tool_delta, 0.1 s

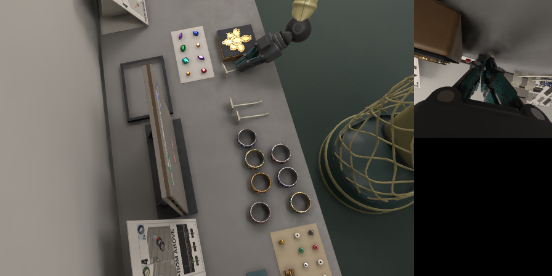R 81 1032 652, -83 46 -30, 34 0 -94, 4. Base. Camera 1063, -4 94 34, 100 4 0

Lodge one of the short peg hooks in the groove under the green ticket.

R484505495501500500496 B500500500
